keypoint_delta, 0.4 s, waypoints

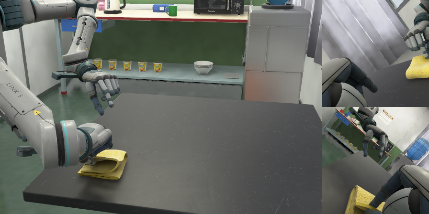R -158 399 743, 8 89 45, 16 -45 88, 0, tips 16 42 122, 17 55 121, 7 33 71, -8 29 64, -17 31 57. L -160 360 980, 33 81 -48, -57 58 58, 26, tips 15 -17 122, 15 -79 123, 6 -37 87, -9 -32 79, -18 -32 71. Camera 436, 0 35 94, 100 0 0

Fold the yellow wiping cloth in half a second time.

R500501499501499501501499501t501516493i502488495m500500499r500499499l501500501 L500500500498503503504497498t500500500i500500500m500501499r500500499l501499501
